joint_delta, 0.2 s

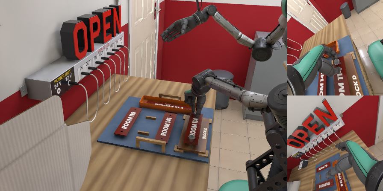R joints 19 23 1 110 48 -69 71, 557 -177 318, 28 87 -39, 86 -42 -31, 96, tips 15 -12 123, 21 106 124, 4 106 125, -13 107 122, -28 104 102. L joints 35 46 -61 104 70 -52 -32, 393 78 63, 0 1 -100, -27 96 1, 34, tips 15 -22 125, 24 -71 125, 6 -71 126, -10 -40 64, -22 -39 57. Torso joints 364. Base. Camera 360 1084 633, 23 -86 -45, -96 -26 2

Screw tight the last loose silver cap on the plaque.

R501500500500500499501500 L342468621599172474883499t500500500i500501500m500500500r500500501l500500502 T499 B500500500
